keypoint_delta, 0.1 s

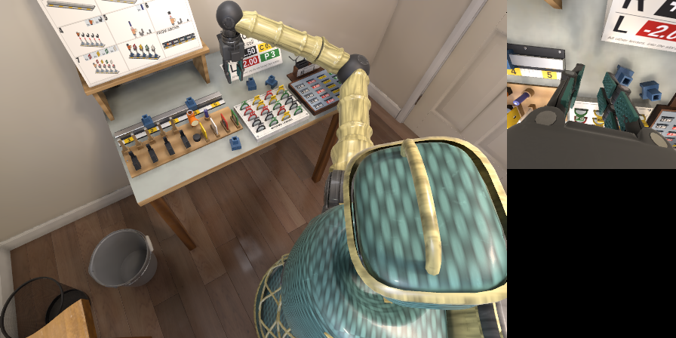R -88 732 874, -1 100 -2, 95 2 32, 35. Base. Camera 817, -1 86 51, 100 1 0

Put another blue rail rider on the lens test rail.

R526504515502501503503499500 B500500500
